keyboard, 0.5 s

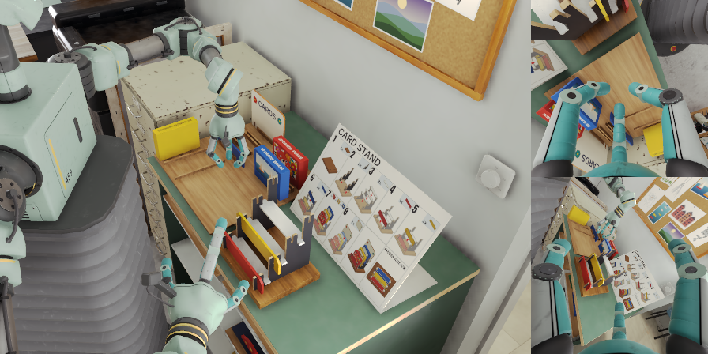R -89 651 549, 10 11 99, 96 -26 -7, 142, tips 0 -82 147, 71 41 147, -71 41 147. L -92 819 1043, 0 100 -6, -85 -3 -52, 32, tips 0 24 147, 20 -12 147, -20 -12 146. Base. Camera 1017, 1 64 77, 100 -1 0

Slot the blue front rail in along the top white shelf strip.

L> a12 f21 w114 i13 j7
